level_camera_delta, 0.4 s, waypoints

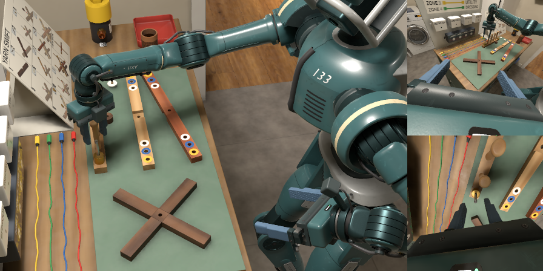R -284 1088 1157, -2 100 -1, 72 2 69, 41. L 138 891 740, -76 39 52, 60 12 79, 110. Base. Camera 1221, 0 69 73, 100 0 0

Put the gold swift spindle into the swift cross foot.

R499580501501504498500 L500500500
